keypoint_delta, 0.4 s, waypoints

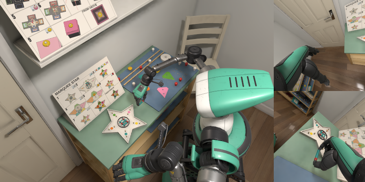R 23 1089 775, 1 100 -1, -65 0 -76, 26, tips 15 18 124, 15 73 125, 6 45 64, -10 42 57, -21 41 52. L -13 731 225, 0 100 0, 100 0 -7, 96, tips 15 12 123, 21 -106 124, 4 -106 125, -13 -107 122, -28 -104 102. Base. Camera 1158, 0 78 62, 100 0 0

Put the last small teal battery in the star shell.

R403502421490500489510500511t500507499i501493499m500500500r500500500l501500500 L500500500500500500500500500 B500500500
